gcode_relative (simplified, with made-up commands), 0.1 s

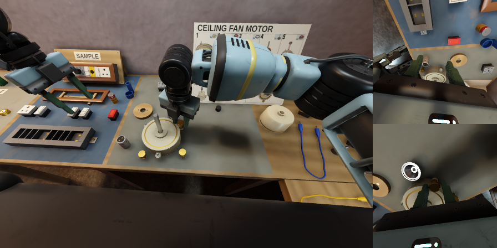R 457 41 887, 0 0 -100, -39 -92 0, 32. L 448 347 977, -8 -23 -97, 95 -32 0, 58. Base. Camera 202 4 1249, 57 4 -82, 6 -100 0

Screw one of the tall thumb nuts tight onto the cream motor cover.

T1 G91 G1 X0.0 Y0.0 Z0.0 A0.0 B0.1 C11.4 S32.8
